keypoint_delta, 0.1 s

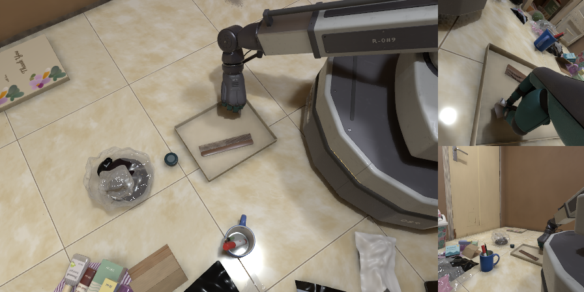R 74 913 536, -1 100 2, 10 2 -99, 0, tips 16 39 118, 17 52 120, 7 33 78, -8 29 71, -17 30 62. Camera 946, 1 92 40, 100 -2 0

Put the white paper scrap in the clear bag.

R500462500t505533482i507465478m500499496r500499496l501500497
